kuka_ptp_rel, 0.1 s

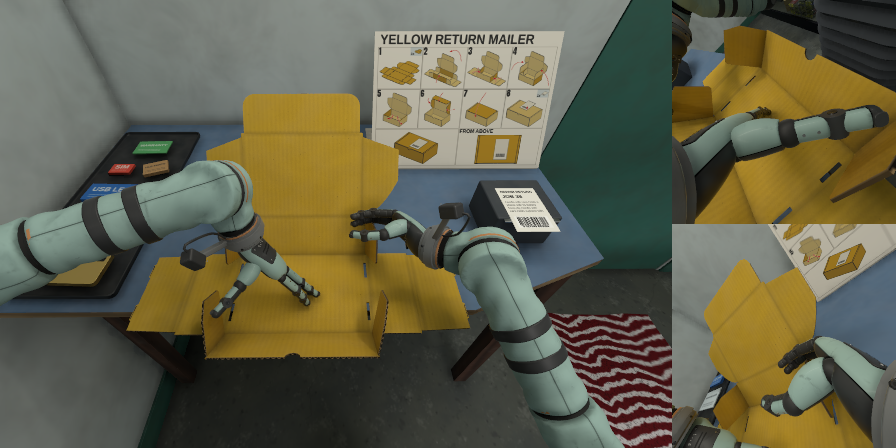R joints 30 19 -11 113 69 -65 100, 534 -33 905, 5 99 -12, 92 -9 -37, 42, tips 13 12 104, 18 67 106, 4 67 105. L joints 73 52 -59 103 119 -98 4, 458 133 822, -10 38 -92, 4 92 38, 81, tips 92 13 55, 23 -120 82, 4 -135 77. Torso joints 172. Base. Head 0 35. Camera 191 2 1286, 67 0 -74, 0 -100 0

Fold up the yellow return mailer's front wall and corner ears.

R: PTP_REL {A1 -1.66, A2 0.46, A3 -0.44, A4 1.39, A5 1.35, A6 1.23, A7 -2.36}
R: GRIP(41.6)
L: PTP_REL {A1 0.01, A2 -0.05, A3 -0.01, A4 -0.12, A5 0.02, A6 -0.02, A7 -0.06}
L: SET_middle({middle_x -1.0, middle_y 1.1, middle_z 1.0})
